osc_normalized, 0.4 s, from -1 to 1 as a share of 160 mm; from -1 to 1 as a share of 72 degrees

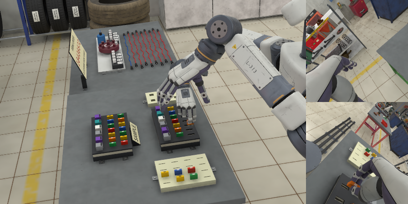R 444 -247 962, 0 2 -100, -11 99 2, 4, tips 15 37 124, 23 56 125, 6 56 125, -10 43 56, -22 41 51. L 500 303 1366, 0 0 -100, -100 0 0, 96, tips 15 12 123, 21 -106 124, 4 -106 125, -13 -107 122, -28 -104 102. Base. Camera 563 1287 1922, 2 -87 -49, -100 2 -8

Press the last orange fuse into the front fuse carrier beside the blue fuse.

[0.081, -0.670, -0.001, 0.004, -0.002, -0.001, 1.00, 0.000, 0.000, 0.000, 0.000, 0.000, 0.000, 0.000, 0.000, 0.000, 0.000, 0.000, 0.000, 0.000, 0.000, 0.000, 0.000, 0.000, 0.000, 0.000, 0.000, 0.000, -1.00, 0.000, 0.000, 0.000, 0.000, 0.000, 0.000, 0.000, 0.000, 0.000, 0.000, 0.000, 0.000, 0.000, 0.000, 0.000, 0.000, 0.000, 0.000]
